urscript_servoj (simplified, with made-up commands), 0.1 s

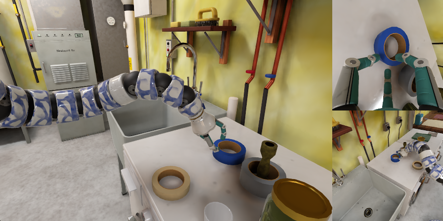R joints 38 6 -29 26 135 28 -149, 791 -432 76, 54 -19 -82, 10 -95 29, 41, tips 0 -28 146, 25 14 146, -25 15 146. Torso joints 771. Camera 289 -797 465, 54 74 -40, 80 -60 -1
servoj([0.6625, 0.1039, -0.5041, 0.4559, 2.3560, 0.4929, -2.6008])
rq_move(182)
set_thumb([0.000, -0.028, 0.146])
set_index([0.025, 0.014, 0.146])
set_middle([-0.025, 0.015, 0.146])
set_torso([0.771])

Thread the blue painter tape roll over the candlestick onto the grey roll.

servoj([0.6794, 0.1007, -0.5033, 0.4490, 2.3671, 0.4848, -2.5977])
rq_move(169)
set_thumb([0.000, -0.034, 0.146])
set_index([0.030, 0.017, 0.146])
set_middle([-0.030, 0.017, 0.146])
